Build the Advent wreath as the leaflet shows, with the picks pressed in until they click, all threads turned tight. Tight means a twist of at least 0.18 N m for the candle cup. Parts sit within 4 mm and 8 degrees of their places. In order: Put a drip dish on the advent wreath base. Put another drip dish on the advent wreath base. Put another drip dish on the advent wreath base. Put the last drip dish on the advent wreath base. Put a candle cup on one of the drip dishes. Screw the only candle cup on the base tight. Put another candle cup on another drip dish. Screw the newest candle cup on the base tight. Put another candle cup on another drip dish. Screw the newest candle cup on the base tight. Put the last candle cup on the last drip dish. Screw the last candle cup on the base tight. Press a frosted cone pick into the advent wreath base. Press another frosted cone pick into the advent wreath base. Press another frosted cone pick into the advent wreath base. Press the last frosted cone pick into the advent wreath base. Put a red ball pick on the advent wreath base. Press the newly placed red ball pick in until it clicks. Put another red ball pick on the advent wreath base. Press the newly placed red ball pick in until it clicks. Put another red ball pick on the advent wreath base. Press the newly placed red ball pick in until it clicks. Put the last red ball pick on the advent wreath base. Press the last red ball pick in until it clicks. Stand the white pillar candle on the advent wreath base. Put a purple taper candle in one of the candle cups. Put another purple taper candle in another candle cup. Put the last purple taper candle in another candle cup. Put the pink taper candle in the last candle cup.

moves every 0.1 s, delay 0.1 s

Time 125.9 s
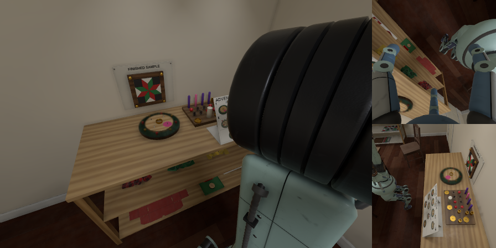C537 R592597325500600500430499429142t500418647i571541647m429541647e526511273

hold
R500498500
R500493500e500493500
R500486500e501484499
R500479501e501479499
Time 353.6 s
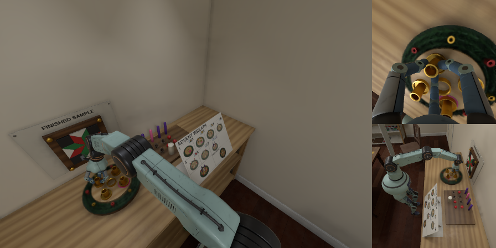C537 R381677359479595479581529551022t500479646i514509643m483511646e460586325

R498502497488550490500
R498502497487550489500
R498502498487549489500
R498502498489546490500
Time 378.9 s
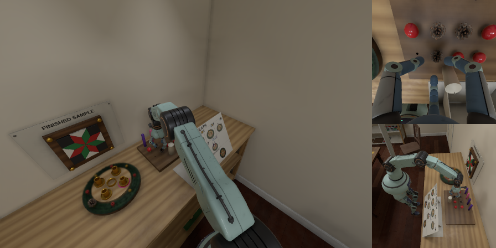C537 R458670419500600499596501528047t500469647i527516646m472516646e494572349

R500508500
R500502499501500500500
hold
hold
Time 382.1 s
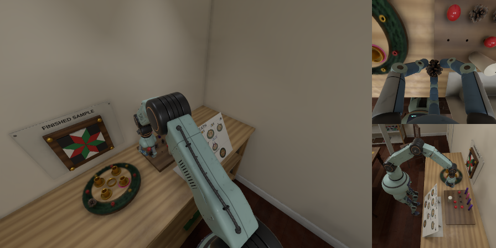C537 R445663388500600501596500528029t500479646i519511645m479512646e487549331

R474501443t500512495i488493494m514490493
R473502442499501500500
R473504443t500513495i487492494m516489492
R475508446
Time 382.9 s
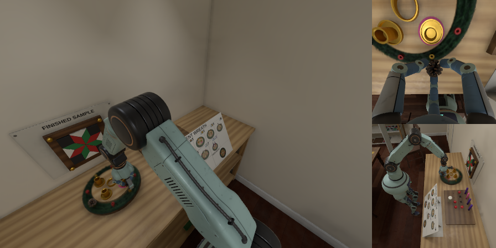C537 R427670349500600500596500527030t500478647i519511645m478512646e476544314

R500512500
R500504501
hold
hold
R499501500
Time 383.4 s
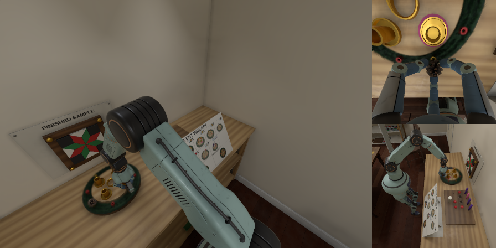C537 R427673349500600500596500527030t500478647i519511645m478512646e475546315

R498502499
R499503499
R500504500
R500503500
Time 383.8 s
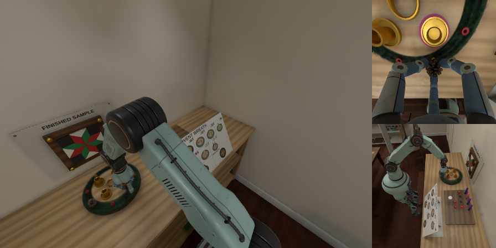C537 R426675349500600500596500527030t500478647i519511645m478512646e474547315

R500502500
R500502500
R500502500
Ri489493495m514489493
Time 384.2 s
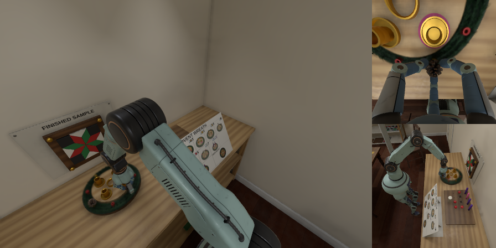C537 R426676349500600500596500527030t500478647i519511645m478512646e474548315

R500501500
R500502500
R500502500
R500503500
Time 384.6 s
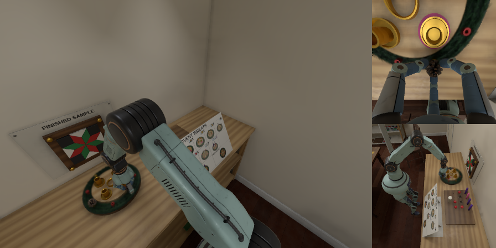C537 R426676349500600500596500527030t500478647i519511645m478512646e473548315

R500505500
R500506500
R500506500
R500505500
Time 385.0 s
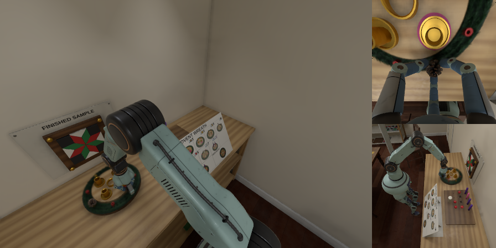C537 R426678349500600500596500527030t500478647i519511645m478512646e473549316

R500506499t500513494i488492494m515488492
R500500500t500515494i486491493m517487491
Rt500516493i484490492m519486490
hold
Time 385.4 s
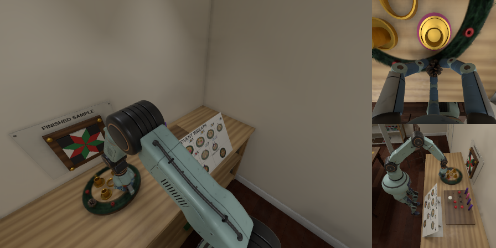C537 R426679349500600500596500527029t500478647i519511645m478512646e473550316

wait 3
Ri485491493m518487490
Rt500508497i493495497m509493496
Rt500499500i501500500m500500501
R500500499t500498500i502501500m498501500
Rt500496500i504502500m496502500
Rt500491499i507504500m493504499
Ri508505501
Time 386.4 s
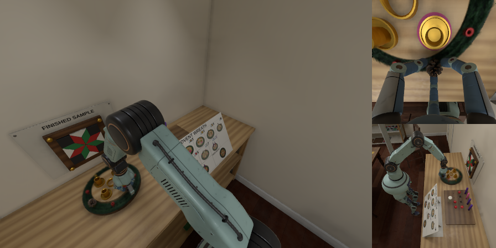C537 R426679348500600500596500527034t500476647i521512646m476513647e473550316

Ri505503501m498502500
Rt500499500
R500494501
R501485501
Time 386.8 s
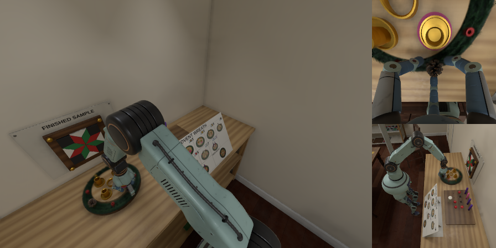C537 R426678348500600500596500527048t500468646i528516647m472516646e473549316

R503477508500501500500
R506472520500503500500
R509474535500509500500
R512481547501516501500
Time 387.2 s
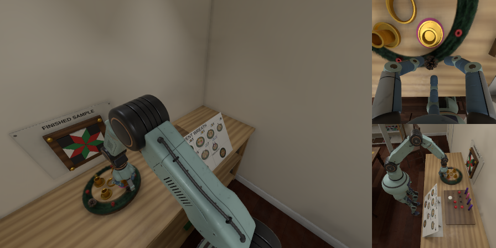C537 R427670353500600500597500525048t500469646i528516647m472516646e477545316

R514490554502520501500
R515495556503521501500
R515499555504521502500
R515501556505522502500
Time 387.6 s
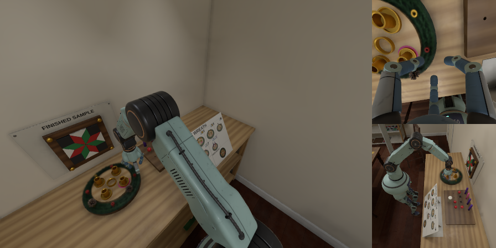C537 R433664375499600502600501498047t500469646i528516647m472516646e482547324

R515503556505522503500
R515503557504521503500
R514503556504521503500
R515503557503521504500
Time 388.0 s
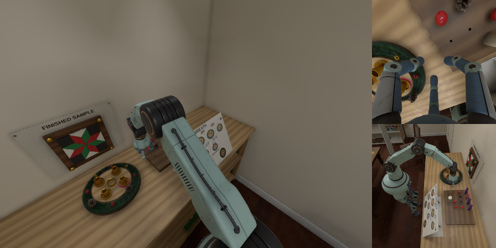C537 R439665399497600509594506466047t500469646i528516647m472516646e485556335

R514505555503520504500
R514506551502518503500
R511508541501513502500
R507510530501507501500
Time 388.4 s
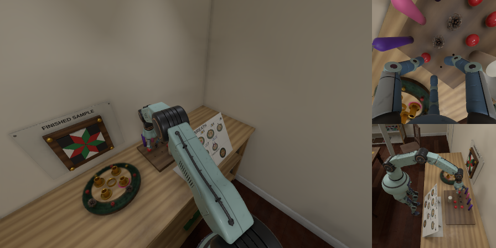C537 R445667423495599513579512440047t500469646i528516647m472516646e489571345

R504513517
R501515506
R499512501
R499506500500500500500
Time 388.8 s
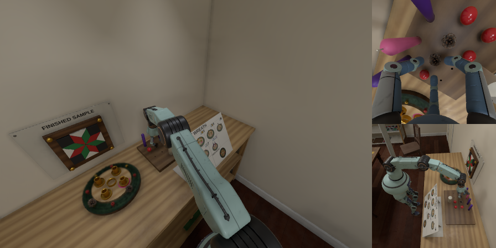C537 R448672431495599514575512436047t500469646i528516647m472516646e490583350

hold
hold
R500502500
R501510500
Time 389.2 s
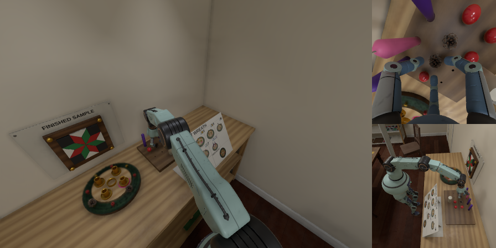C537 R447674432495599514575512435047t500469646i528516647m472516646e490584350

R503519499
R502521499
R501518500
R500512500
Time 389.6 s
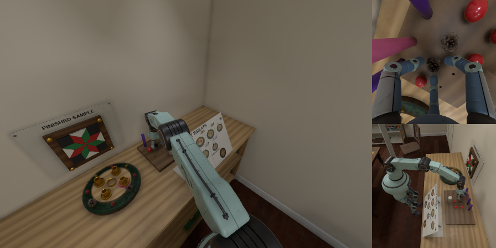C537 R448680431495599513575512436047t500469646i528516647m472516646e490587351

hold
hold
hold
Rt500504500i496497500m504498500
hold
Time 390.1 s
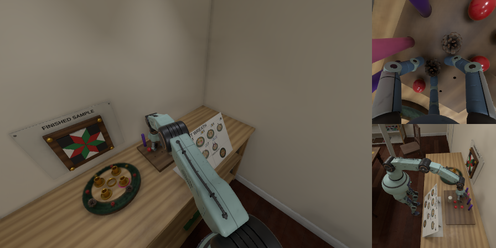C537 R448683431495599514575512436047t500469646i528516647m473516646e489589351

Rt500504500i495497500m504498500
Rt500504500i495498500m504497500
Rt500504500i495498500m504497500
Rt500504500i495498500m504497500
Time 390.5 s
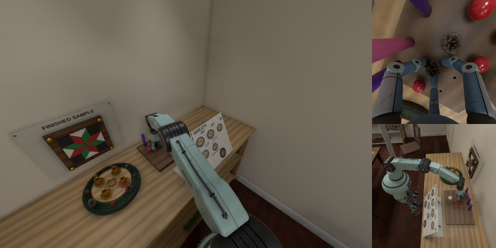C537 R448683431495599514575512436034t500475646i521513647m478513647e489589351

Rt500502500i495497500m504498500
Rt500499500i496497500m500500499
Ri495497500
Rt500503499i496498498m505497498
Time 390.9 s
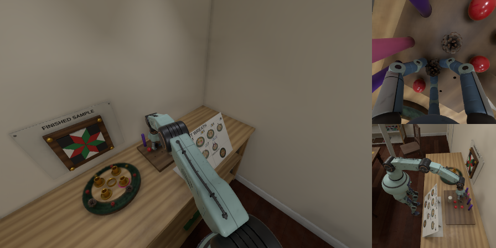C537 R448683431495599514575512436031t500474647i518510647m479512647e489589351

Rt500511497i490495495m512493496
Rt500514495i488492493m516491494
R500495500i488492493
R500485500m514490493
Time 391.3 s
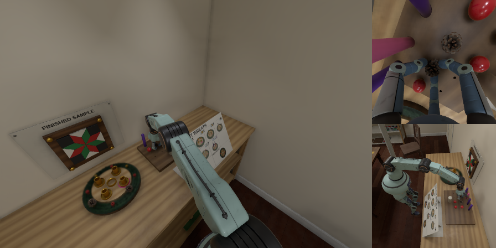C537 R448683431495599514575512436027t500476647i516509646m481512646e489589351

R498473499m513490493
R496463495500499500500
R489461487500497500500
R478466476500494500500
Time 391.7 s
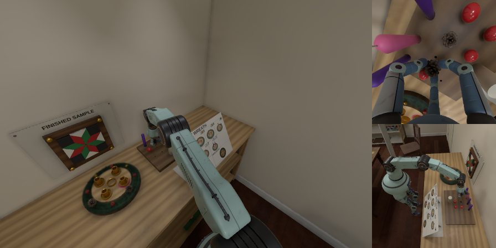C537 R446668429495599514577513437027t500476647i515509646m481512646e489577348

R469479466500492500500
R462491459499491500500
R459498456499490500500
R458501454500490500500i489492494m513489493
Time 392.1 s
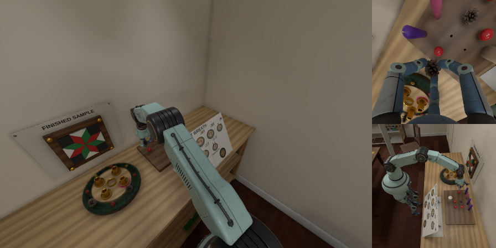C537 R430663412493599513584513448027t500476647i515509646m481512646e482567339

R459502455500490500500t500513494
R459505455500490500500t500513495i490492494
R464511461499491500500
R473517470499495500500
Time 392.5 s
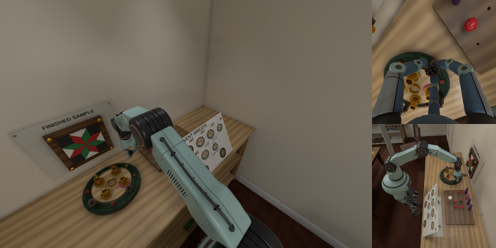C537 R415664395492599512590513459027t500476646i515509646m481511646e476564332

R483520482500498500500
R493521492500499501500
R499516499m512488493
R501507501
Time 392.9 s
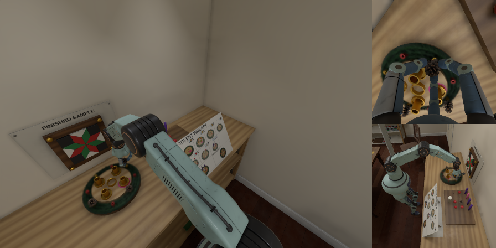C537 R409673388491599512592513463027t500476647i515509646m481511646e471567329

hold
hold
R500500499
R499500498i491492495
R499501497
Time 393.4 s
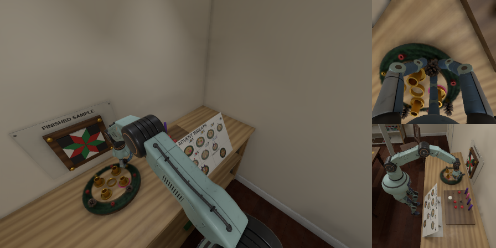C537 R409674388491599511592513463027t500475647i515509646m480510646e471568329

R499502498
R500503500
R500504501
R500504500
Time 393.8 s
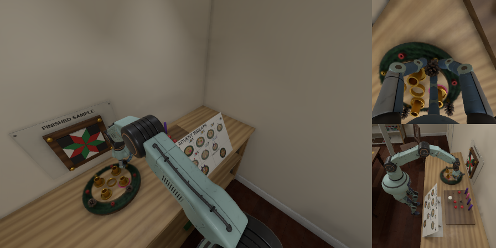C537 R409674387491599512592513463027t500475647i515509646m480510646e470569329

Rt500514494i492492495
R500502500
R500502500
R501502500
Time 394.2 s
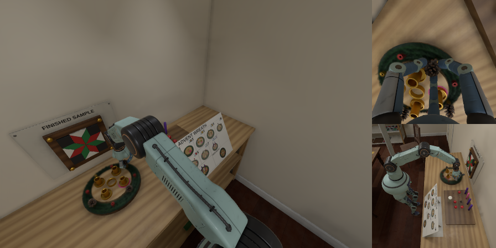C537 R409676387491599511592513463027t500475647i515509646m480510646e470569329

R500502500
R500502500
R500502500i493492496m512488492
R500503500
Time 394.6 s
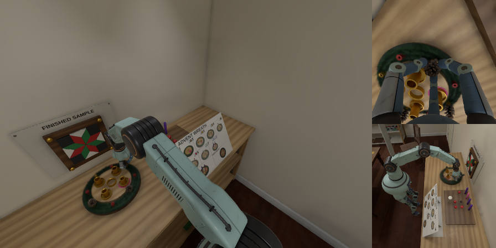C537 R409676387491599512592513463027t500475647i515508646m480510646e470570330

R500505500
R500505500m511488493
R499505500t500515494
R499506499
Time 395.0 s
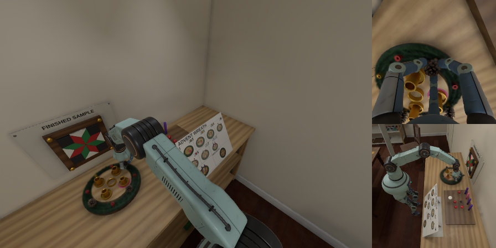C537 R409678387491599511592513463027t500475647i516508646m481510646e470571330

R499506499
R499507499t500516493i490492495m513487492
R499500500t500518492i488491494m514485491
Rt500516493
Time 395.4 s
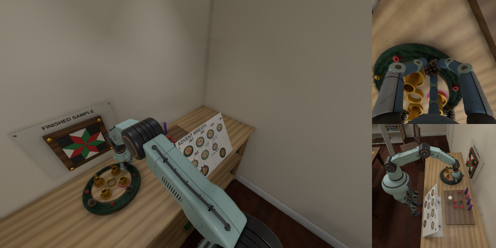C537 R409679388490599512592513463027t500475646i516508646m481510645e469572330

Ri488490493
Rt500517493
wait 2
Rt500508497i494495497m508492496
Rt500499500i499500500m501500500
Rt500498500i502501500m498501500
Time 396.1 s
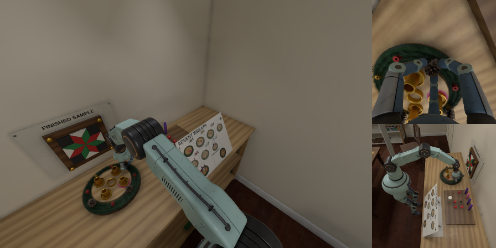C537 R409679387491599512592513463028t500475647i517509646m481511646e469571330

Rt500496500i504502500m496502500
Rt500492500i510506500m492503500
Rt500494500i511506499m492504500
Rt500497500i508505500m495503500
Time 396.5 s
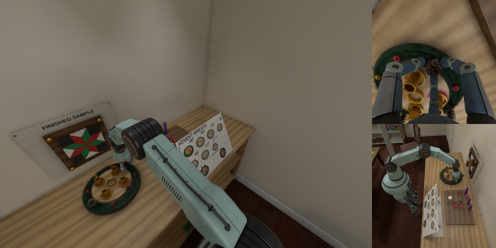C537 R409679387491599511592513463040t500469647i523513647m476514646e469572330

Ri503502500
R500494500
R501485500
R506478506500497499500
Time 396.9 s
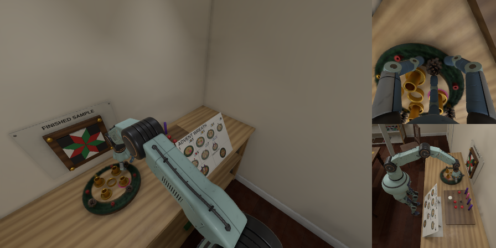C537 R409676387490599512592513463048t500468647i528516647m473516646e470569329

R515475516501491498500
R524479527503483498500
R533488535504476497500
R537495540506471496500
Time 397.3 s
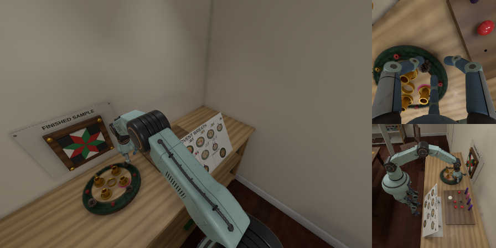C537 R416668396491599513597512480048t500468647i528516647m473516646e474565331

R538497542508469496500
R538498541509469495500
R538499541510470495500
R538500541510470494500
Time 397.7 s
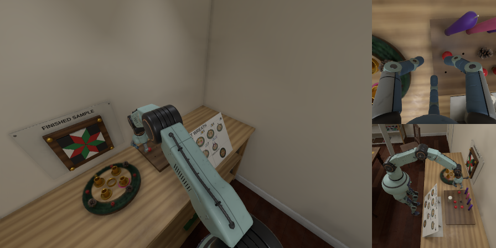C537 R433667414490598519596505527048t500468647i528516647m473516646e483565338

R538500541509470493500
R537501540508471493500
R536502539507472493500
R532505535505477493500
